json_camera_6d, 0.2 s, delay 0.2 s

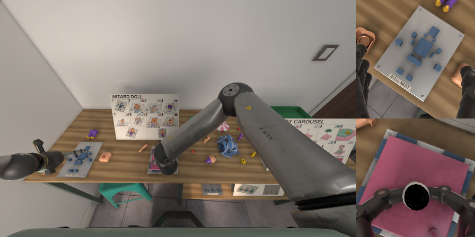R -82 221 685, -18 18 97, 91 -34 24, 16, tips 0 -20 129, 23 90 138, 0 14 131, -23 89 139. L -556 195 581, -28 21 94, 87 -36 34, 126, tips 0 76 145, 23 -74 147, 0 -74 147, -23 -74 147. Base. Head 0 46. Camera 678, 0 -69 -72
{"right": {"position": [-0.082, 0.221, 0.685], "rotation": [-0.372, -0.923, 0.103, 0.910, -0.340, 0.238], "gripper": 0.016, "thumb": [0.000, -0.020, 0.129], "index": [0.023, 0.090, 0.138], "middle": [0.000, 0.014, 0.131], "ring": [-0.023, 0.089, 0.139]}, "left": {"position": [-0.556, 0.195, 0.581], "rotation": [-0.409, -0.909, 0.079, 0.867, -0.360, 0.343], "gripper": 0.126, "thumb": [0.000, 0.076, 0.145], "index": [0.023, -0.074, 0.147], "middle": [0.000, -0.074, 0.147], "ring": [-0.023, -0.074, 0.147]}, "base": [0.000, 0.000, 0.000], "head": [0.000, 0.802]}

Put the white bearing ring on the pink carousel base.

{"right": {"position": [-0.083, 0.226, 0.690], "rotation": [-0.371, -0.923, 0.103, 0.910, -0.338, 0.240], "gripper": 0.001, "thumb": [0.000, -0.017, 0.128], "index": [0.023, 0.089, 0.139], "middle": [0.000, 0.009, 0.129], "ring": [-0.023, 0.089, 0.139]}, "left": {"position": [-0.555, 0.194, 0.581], "rotation": [-0.409, -0.909, 0.078, 0.867, -0.360, 0.344], "gripper": 0.126, "thumb": [0.000, 0.076, 0.145], "index": [0.023, -0.074, 0.147], "middle": [0.000, -0.074, 0.147], "ring": [-0.023, -0.074, 0.147]}, "base": [0.000, 0.000, 0.000], "head": [0.000, 0.802]}
